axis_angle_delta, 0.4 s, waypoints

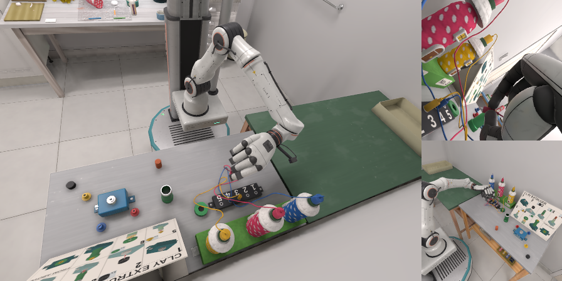R 651 -77 103, 0 -75 -66, 50 -57 65, 0, tips 24 53 154, 26 78 157, 9 64 89, -14 61 80, -31 60 72. Base. Camera 860 -307 698, -50 30 -81, 34 93 13

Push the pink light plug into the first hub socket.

position: 1.9 3.0 0.1; rotation: -0.17 0.68 0.71 25.4; thumb: 0.1 0.7 -0.3; index: 0.1 -0.7 -0.4; middle: 0.0 0.0 0.0; ring: 0.0 0.0 0.0; little: 0.1 -0.1 0.0
base: 0.0 0.0 0.0
